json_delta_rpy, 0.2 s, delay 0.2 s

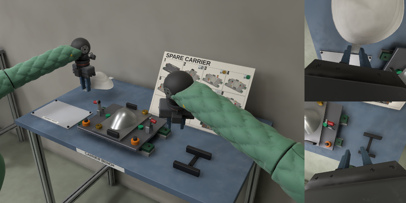R 753 -39 171, 35 23 -91, 52 -85 -2, 32. L 905 564 86, 1 0 -100, -4 -100 0, 25. Base. Camera 12 -466 726, 72 51 -48, 57 -82 -1

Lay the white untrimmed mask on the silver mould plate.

{"right": {"position": {"x": 6.9, "y": 7.6, "z": -2.3}, "rotation": {"roll": 0.4, "pitch": -0.4, "yaw": 5.4}}, "left": {"position": {"x": -12.8, "y": -18.5, "z": 9.5}, "rotation": {"roll": 0.2, "pitch": -0.3, "yaw": -8.0}, "grip": 0.17}}
